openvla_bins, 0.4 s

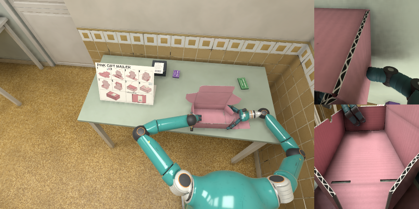R 488 88 1261, -94 12 33, 5 -87 49, 126, tips 0 -87 138, 12 83 141, -12 80 143. L 251 89 1267, 24 -1 97, -97 -3 24, 7, tips 0 8 126, 12 -17 131, -12 -16 130. Base. Camera 1174, -3 -51 -86

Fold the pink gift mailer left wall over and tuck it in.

128 128 128 128 128 128 255 128 128 128 128 128 128 128 128 128 126 133 135 130 55 126 1 128 128 128 128 128 128 128 128 128 128 128 128
